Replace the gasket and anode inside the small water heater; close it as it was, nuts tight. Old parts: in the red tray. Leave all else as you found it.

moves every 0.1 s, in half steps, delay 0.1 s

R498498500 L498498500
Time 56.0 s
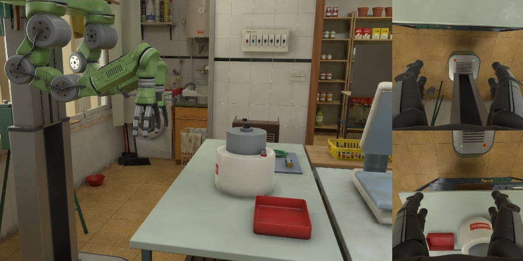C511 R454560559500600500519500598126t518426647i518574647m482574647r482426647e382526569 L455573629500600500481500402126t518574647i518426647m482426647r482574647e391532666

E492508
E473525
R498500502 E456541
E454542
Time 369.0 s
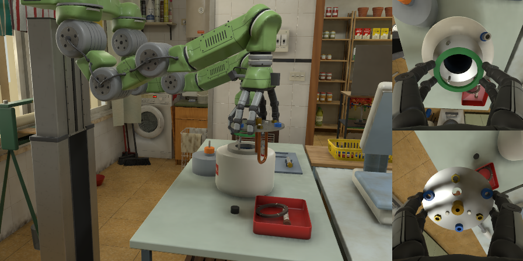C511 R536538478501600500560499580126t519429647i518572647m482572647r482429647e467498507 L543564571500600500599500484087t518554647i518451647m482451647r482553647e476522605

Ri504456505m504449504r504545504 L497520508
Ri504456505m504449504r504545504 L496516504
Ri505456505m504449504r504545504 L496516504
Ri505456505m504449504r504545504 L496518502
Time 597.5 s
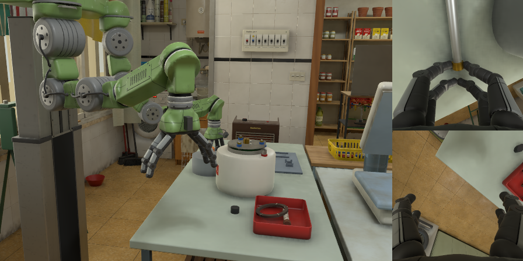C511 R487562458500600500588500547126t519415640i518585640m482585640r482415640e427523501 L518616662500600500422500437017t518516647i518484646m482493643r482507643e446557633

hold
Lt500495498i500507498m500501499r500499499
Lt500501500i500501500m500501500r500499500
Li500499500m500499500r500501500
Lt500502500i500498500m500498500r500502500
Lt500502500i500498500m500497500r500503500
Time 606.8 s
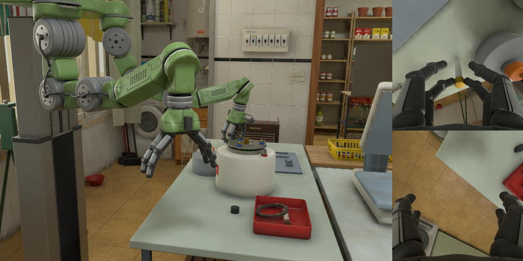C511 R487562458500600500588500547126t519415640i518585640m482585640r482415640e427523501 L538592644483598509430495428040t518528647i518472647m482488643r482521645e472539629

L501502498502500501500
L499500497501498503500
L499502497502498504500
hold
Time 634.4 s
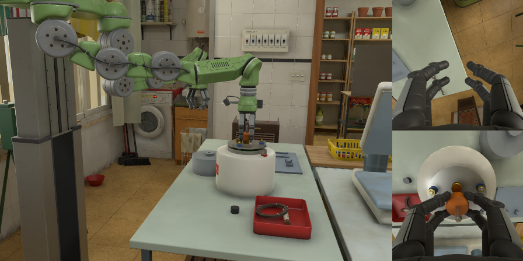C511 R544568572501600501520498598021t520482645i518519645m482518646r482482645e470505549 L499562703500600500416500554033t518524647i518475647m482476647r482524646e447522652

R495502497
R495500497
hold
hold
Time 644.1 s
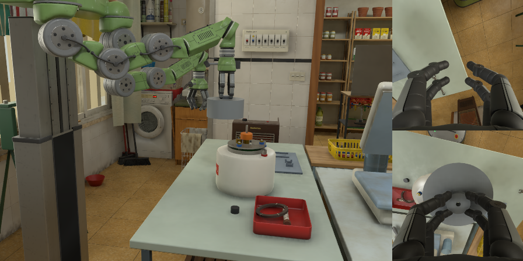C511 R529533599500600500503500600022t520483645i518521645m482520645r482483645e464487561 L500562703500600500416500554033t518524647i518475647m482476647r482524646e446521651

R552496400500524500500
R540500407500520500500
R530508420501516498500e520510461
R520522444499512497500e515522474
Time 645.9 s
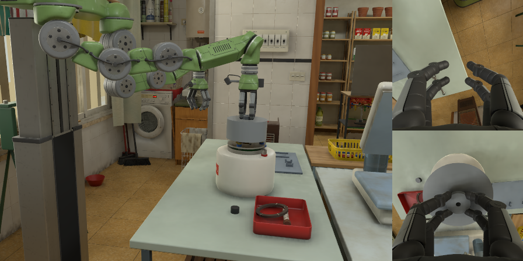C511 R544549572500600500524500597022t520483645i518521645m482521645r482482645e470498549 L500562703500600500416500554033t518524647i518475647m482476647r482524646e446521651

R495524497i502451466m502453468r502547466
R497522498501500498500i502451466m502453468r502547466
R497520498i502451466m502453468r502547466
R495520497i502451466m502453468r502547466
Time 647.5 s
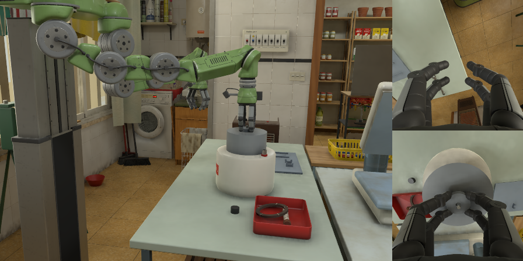C511 R544560572503600501524498597022t520483644i518521645m482520645r482482645e469506548 L499562703500600500416500554033t518524647i518475647m482476647r482524646e447521652

R496500500
hold
hold
hold
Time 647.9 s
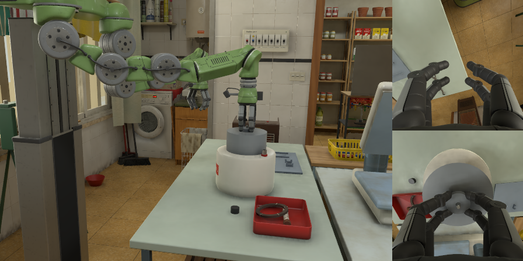C511 R544560572502600501524498597022t521483644i518521645m482520645r482482645e469506548 L500562703500600500416500554033t518524647i518475647m482476647r482524646e447521651

Rt499518492i500472488m500473488r500528487
Rt500501500i500499500m500499500r500501500
Rt500499500i500501500m500501500r500499500
Rt500499500i500501500m500501500r500499500
Rt500499500i500501500m500501500r500499500
Rt500499500i500502500m500502500r500499500
Rt499490500i500509500m500510500r500489500
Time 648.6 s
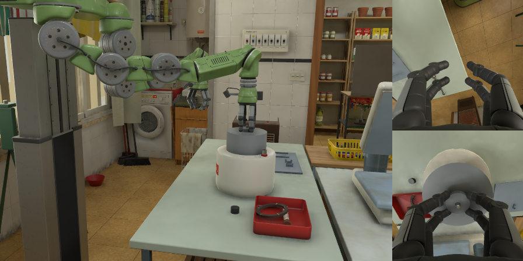C511 R544560572502600501524498597028t521480645i518524646m482523645r482479646e469506548 L500562703500600500416500554033t518524647i518475647m482476647r482524646e446521651

R495502497t498483501i500515501m500516501r500482501
R495502497t498481501i500512501r500480500
Rt498484501m500506501r500482500
Rt498490500i500504500r500486500
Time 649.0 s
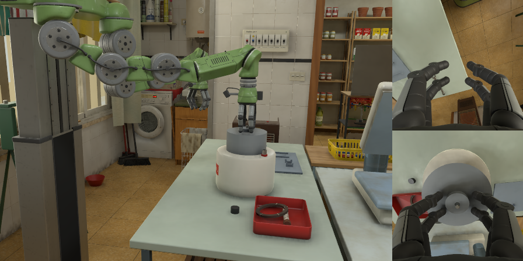C511 R544560572502600501524498597056t519463646i518535646m482537646r482465646e469506548 L500562703500600500416500554033t518524647i518475647m482476647r482524646e446521651

Rt499498500i500502500r500496500
Rt500509499i500488498m500488498r500513499
Rt500526496i500468491m500468491r500535493
Rt500538489i500451478m500452478r500553480
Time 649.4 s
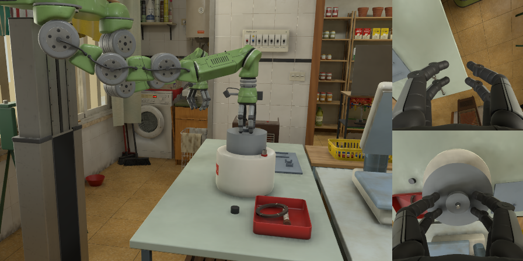C511 R544560572502600501524499597053t518462646i518531646m482531646r482463645e469506548 L500562703500600500416500554033t518524647i518475647m482476647r482524646e446521651

Rt500536487i500457478m500458478r500546478
Rt500518494i500471487m500472487r500528488
Rt500510497i500480493m500481493r500519494
Rt500503500i500489498m500490498r500510499
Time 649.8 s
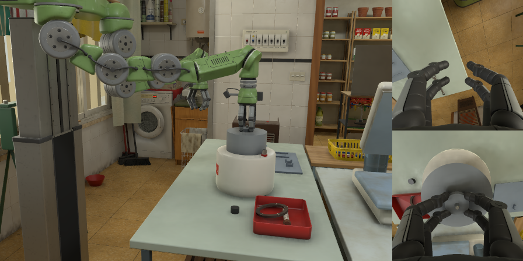C511 R544561572502600501525498597025t519478643i518519643m482519643r482479643e469506548 L500562703500600500416500554033t518524647i518475647m482476647r482524646e446521651

Rt500497501i500497500m500498500r500502500
R495488492t500495502i500500501m500501501r500499501
R495468490t499494502i500502501m500503501r500497501
R495460471500504500500i500502500m500504500r500495501
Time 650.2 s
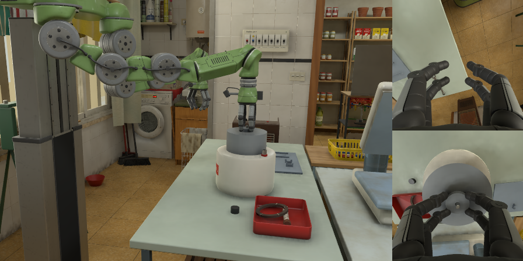C511 R544559572502600501524499597033t519474645i518523645m482523645r482478644e469506548 L500562703500600500416500554033t518524647i518475647m482476647r482524646e446521651

R493470436500510500500t500495501i500511501m500510501r500490502
R489490405500516500500t500493500i500514501m500513501r500488501
R486496389500518500500r500490501e492528445 Le503498502
R483500382499520502500t500496500e489528443
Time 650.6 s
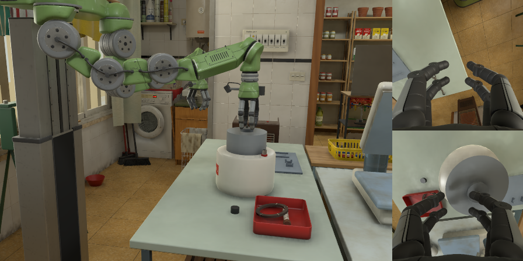C511 R543554554502600501534498594052t518466646i518534646m482534646r482466646e467508539 L500562703500600500416500554033t518524647i518475647m482476647r482524646e446521651

R480504383499520502500e485522443 Le503506502
R475522391499520502500e480528447
R472550406499518502500
R475576424499514502500
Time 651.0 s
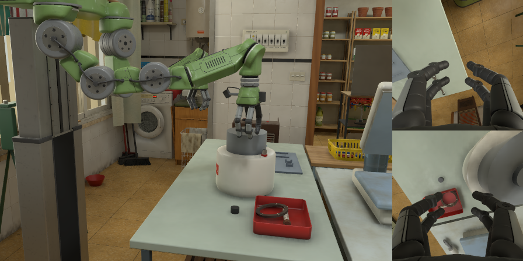C511 R538560531502600500548499588056t518464646i518536646m482536646r482464646e462515528 L500562703500600500416500554033t518524647i518475647m482476647r482524646e447521652

R480596442499510502500
R484606454500508500500
R486608463500508500500
R486604467500506500500
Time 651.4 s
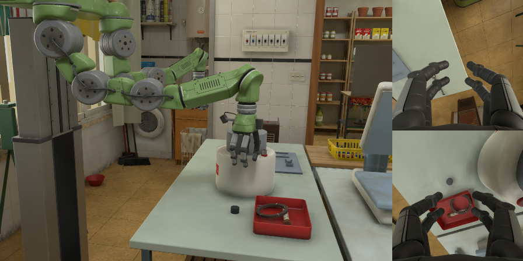C511 R535582521500600501554499584056t518464646i518536646m482536646r482464646e458528523 L500562703500600500416500554033t518524647i518475647m482476647r482524646e447522652

R485594471500506500500
R486578477
R490558482498504499500
R493536488
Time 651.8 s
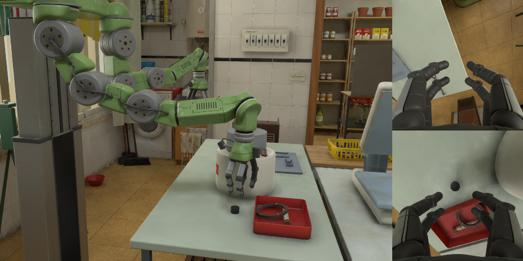C511 R533598516500600501556500583056t518464646i518536646m482536646r482464646e456534521 L500562703500600500416500554033t518524647i518475647m482476647r482524646e447522652

R496514495
R497502498
hold
hold
Rt500505500i500495500m500495500r500505500
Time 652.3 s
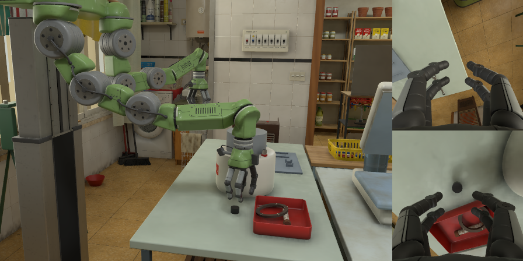C511 R533601515500600500557500582056t518464646i518536646m482536646r482464646e455536520 L500562703500600500416500554033t518524647i518475647m482476647r482524646e447522652

Ri500490500m500490500r500510500
Rt500505500i500495500m500495500r500505500
Rt500505500i500495500m500495500r500505500
Rt500505500i500496500m500497500r500504500
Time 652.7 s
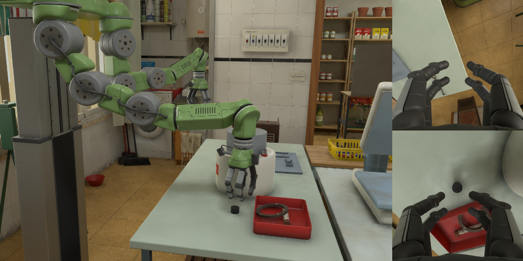C511 R533601515500600500557500582043t518470646i518529646m482529646r482471647e455536520 L500562703500600500416500554033t518524647i518475647m482476647r482524646e447522652

Rt500503499i500494499m500494499r500506499
Rt500516495i500476492m500476492r500524492
Rt500504499i500495499m500495499r500505499
Rt500514496i500482494m500482494r500518494
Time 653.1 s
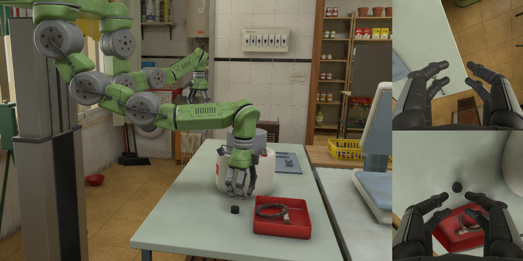C511 R533601515500600500557500582020t518480644i518516643m482516643r482484643e455536521 L500562703500600500416500554033t518524647i518475647m482476647r482524646e447522652

Rt500492503i500512504m500512504r500488504
hold
hold
hold
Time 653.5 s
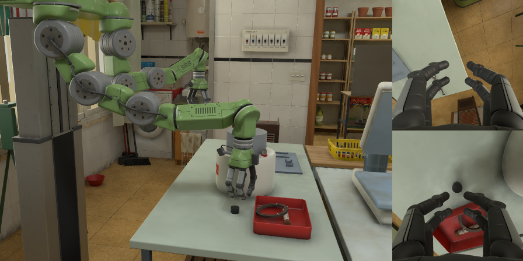C511 R533601515500600500557500582030t518476646i518522646m482522646r482478646e455536521 L500562703500600500416500554033t518524647i518475647m482476647r482524646e447522652

hold
hold
hold
R498516499t500499500i500502500m500502500r500498500
R498532499501500498500
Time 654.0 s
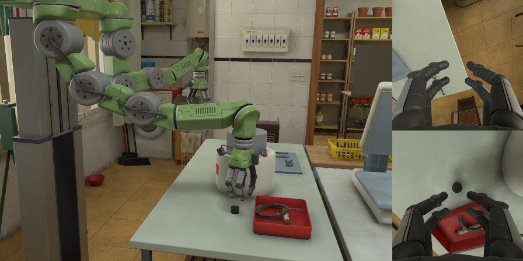C511 R533603515500600500557500582036t518474647i518526646m482526646r482474647e456536520 L500562703500600500416500554033t518524647i518475647m482476647r482524646e447522652

R497540501t500499500
R498538499
R497532498
R497526498
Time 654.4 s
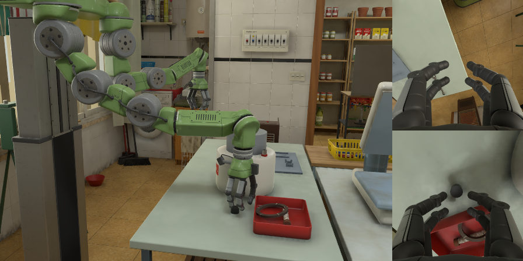C511 R533611515500600500557500582038t518473647i518527646m482527646r482473647e456537520 L500562703500600500416500554033t518524647i518475647m482476647r482524646e447522652

R496520500
R497516501
R496512500
hold
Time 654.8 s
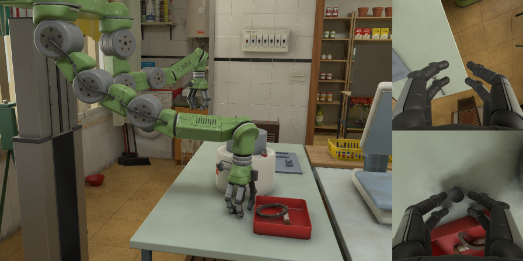C511 R533615515500600500557499582038t518473647i518527646m482527646r482473647e457537520 L500562703500600500416500554033t518524647i518475647m482476647r482524646e447522652

hold
R498498499
hold
Rt500503500i500498500m500498500r500503500
Rt500509500i500492500m500492500r500508500
Rt500503500i500498500m500497500r500502500
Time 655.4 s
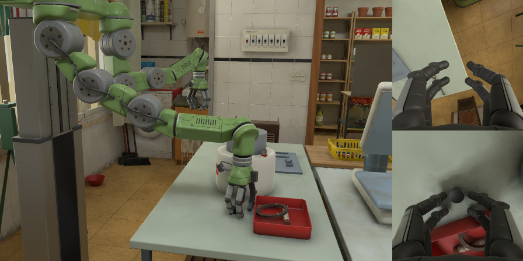C511 R533615515501600500557499582036t518474647i518526646m482527646r482474647e457537520 L500562703500600500416500554033t518524647i518475647m482476647r482524646e447522652

Rt500505498i500493498m500492498r500507498
Rt500502500i500499500m500498500r500502500
Rt500504500i500496500m500496500r500504500
Rt500498501i500502501r500503501
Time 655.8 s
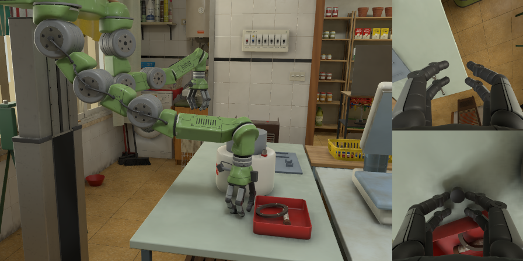C511 R533615515501600500557499582026t518480646i518522646m482520646r482480646e457537520 L500562703500600500416500554033t518524647i518475647m482476647r482524646e447522652

Rm500496500r500504500
Rt500504499i500496499m500497499r500503499
Rt500510497i500487496m500490497r500510496
Rt500515495i500480493m500484494r500516493
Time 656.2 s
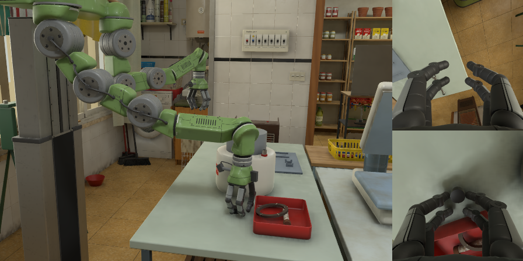C511 R533615515501600500557499582025t518480646i518522646m482517646r482484646e457537520 L500562703500600500416500554033t518524647i518475647m482476647r482524646e447522652

Rt500514495i500480493m500485494r500515494
R497494498t500515495i500480493m500489496r500511496
R497474498i500480493r500507498
R497452501
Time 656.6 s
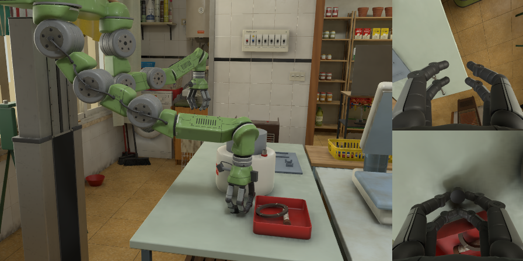C511 R533614515501600500557499582022t518482646i518520646m482506642r482494642e456537520 L500562703500600500416500554033t518524647i518475647m482476647r482524646e447522652

R501436506500498500500i500479492
R502424511500496500500e506484506
R507406519500496500500e510476506
R509394523501494503500e518464509
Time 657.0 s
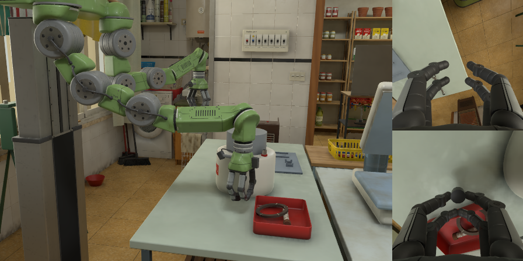C511 R534602516501600500556499583022t518483646i518520646m482506643r482494642e455536521 L500562703500600500416500554033t518524647i518475647m482476647r482524646e447522652

R511384524501494503500
R510384525500494500500
R510382528500492500500
R512384534502492501500
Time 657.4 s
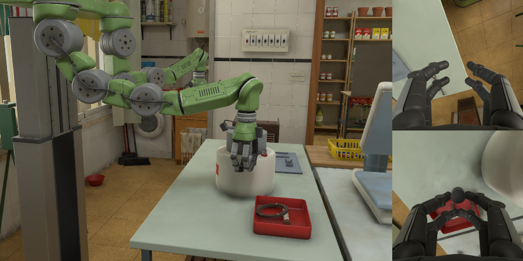C511 R536576523501600500552499586022t518483646i518520646m482506643r482494642e460524524 L500562703500600500416500554033t518524647i518475647m482476647r482524646e447521652

R515388540502490501500
R517396551499488502500
R523418572499484502500
R526442593500480500500
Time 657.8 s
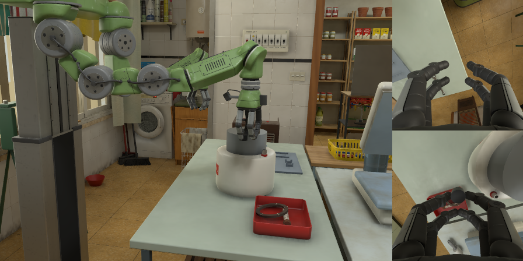C511 R540553533501600500544500590022t518483646i518520646m482506643r482494642e466508530 L500562703500600500416500554033t518524647i518475647m482476647r482524646e447521652

R526464607502478501500
R522476614500478500500
R516484608501478498500
R511488595501480498500
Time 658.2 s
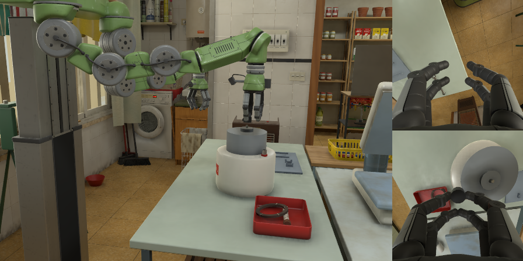C511 R546546556500600500529501596022t518483646i518520646m482506643r482494642e472496542 L500562703500600500416500554033t518524647i518475647m482476647r482524646e446521651

R506488575501484498500
R502490556501490498500
R499496528
R497498505501498498500
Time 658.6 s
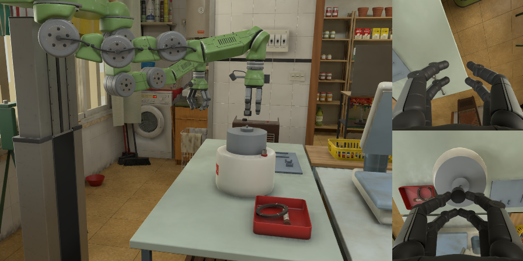C511 R548545570500600500520500598022t518483646i518520646m482506643r482494642e474488549 L500562703500600500416500554033t518524647i518475647m482476647r482524646e446521651

hold
hold
hold
hold
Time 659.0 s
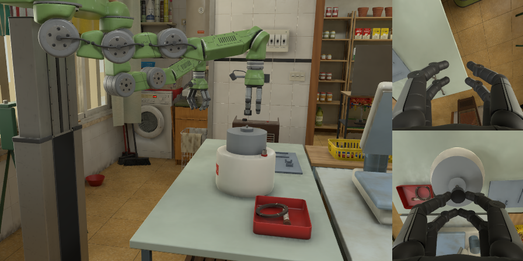C511 R549545571500600500519500598022t518483646i518520646m482506643r482494642e474486549 L500562703500600500416500554033t518524647i518475647m482476647r482524646e446521651

R492510497501500498500
R492522497
R492528495503500499500
R494524494e499526497
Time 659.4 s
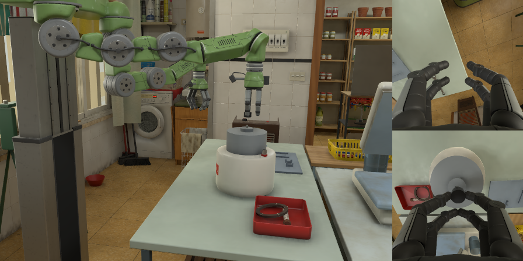C511 R548548572501600501519499598022t518483646i518520646m482506643r482494642e474491549 L500562703500600500416500554033t518524647i518475647m482476647r482524646e446521651

R493526493e499522497
R493522496e500514500
R495518497
R494516498
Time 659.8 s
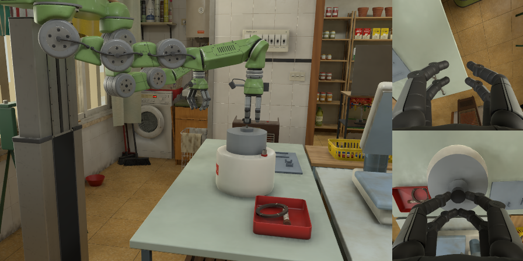C511 R548553571501600502519498598022t518483646i518520646m482506643r482494642e473495548 L500562703500600500416500554033t518524647i518475647m482476647r482524646e446522651

R494514498
R494514498
R495508497
hold
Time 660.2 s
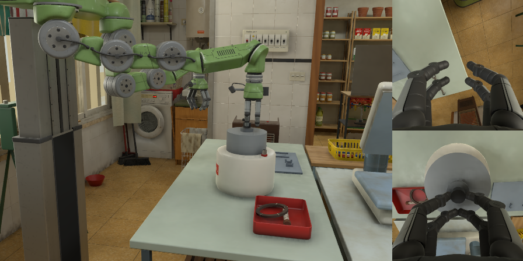C511 R548556571501600502519498598021t518483646i518520646m482506643r482494642e473496548 L500562703500600500416500554033t518524647i518475647m482476647r482524646e446522651

hold
Rt500507498i500489497m500496499r500503499
Rt500499500i500499500m500499500r500501500
Ri500501500m500501500r500499500
Rt500498500i500501500m500502500r500498500
Rt500498500i500502500m500502500r500498500
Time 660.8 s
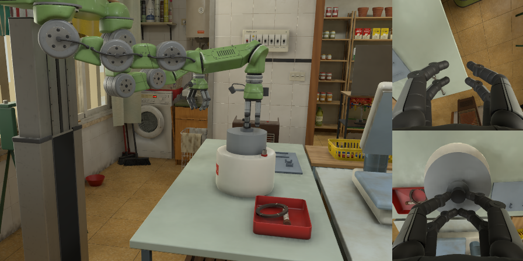C511 R548556571501600502519498598025t518481647i518522647m482508643r482493643e473497548 L500562703500600500416500554033t518524647i518475647m482476647r482524646e447522651

Rt500497500i500502500m500503500r500497500
Rt500495500i500506500m500511502r500489502
Ri500504500m500513502r500487503
Ri500501500m500512503r500488503
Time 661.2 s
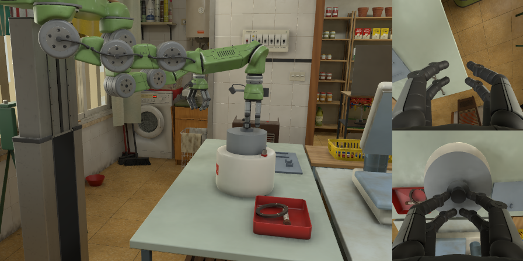C511 R549557571501600502519498598030t518478647i518525647m482511644r482489643e473497548 L500562703500600500416500554033t518524647i518475647m482476647r482524646e446522651

Ri500498500r500492502
Rm500504501r500495501
hold
R494492498
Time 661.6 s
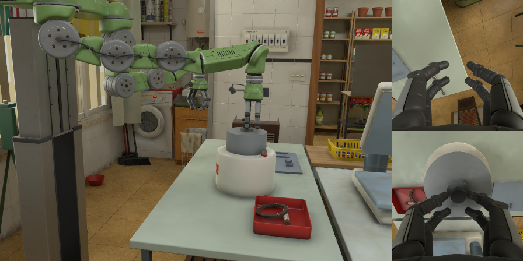C511 R548557571501600502519498598034t518475647i518525647m482523646r482477646e473497548 L500562703500600500416500554033t518524647i518475647m482476647r482524646e446522651

R493478500m500501500
R494470501497500501500
R494470501
R494478498
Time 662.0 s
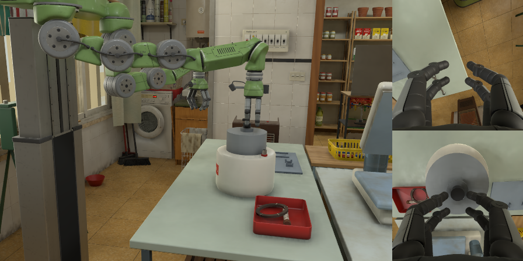C511 R549553571500600501519499598033t518475647i518525647m482524646r482476646e474494549 L500562703500600500416500554033t518524647i518475647m482476647r482524646e446522651

R492490497
hold
hold
hold
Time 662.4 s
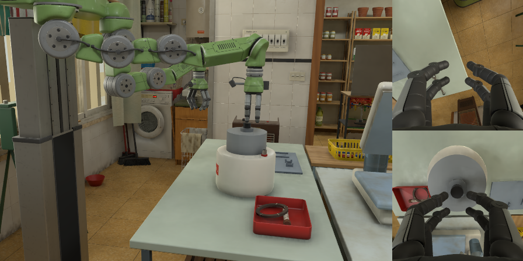C511 R548551571500600500519500598033t518475647i518525647m482524646r482476646e474491549 L500562703500600500416500554033t518524647i518475647m482476647r482524646e446522651

hold
hold
R491498496
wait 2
R493496496
